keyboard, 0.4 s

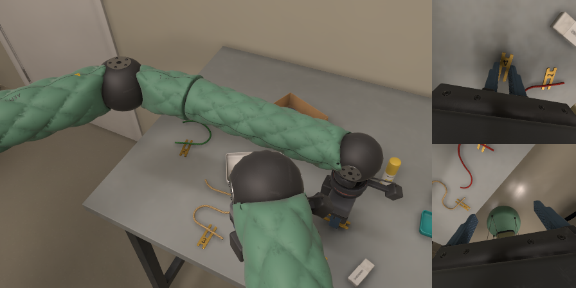R 35 573 259, 0 100 0, 46 0 -89, 110. L 221 736 432, 0 100 0, -52 0 -85, 19. Camera 759, -5 74 67, 100 6 0

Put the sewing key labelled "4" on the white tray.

R> a1 r1 s1 L> a51 r23 w64 x19
